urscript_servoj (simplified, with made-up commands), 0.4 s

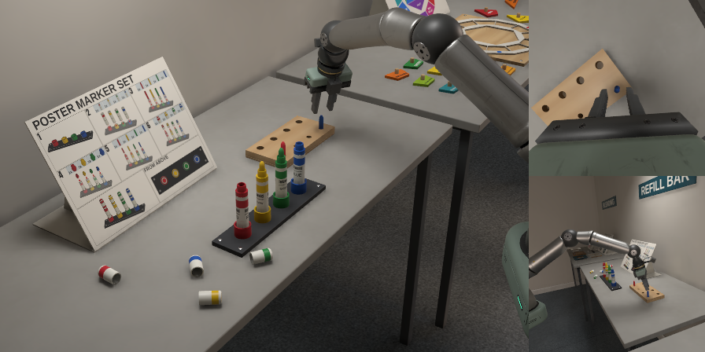R joints 34 53 -25 63 19 51 6, 522 -541 867, 13 -26 -96, -90 -45 0, 34. Torso joints 430. Base. Camera 529 1259 1712, 7 -86 -51, -100 -7 -1
servoj([0.5992, 0.9243, -0.4334, 1.1007, 0.3333, 0.8975, 0.1129])
rq_move(177)
set_torso([0.430])
set_base([0.000, 0.000, 0.0000])

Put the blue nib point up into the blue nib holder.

servoj([0.6007, 0.9415, -0.4271, 1.1079, 0.3369, 0.8717, 0.1106])
set_base([0.000, 0.000, 0.0002])
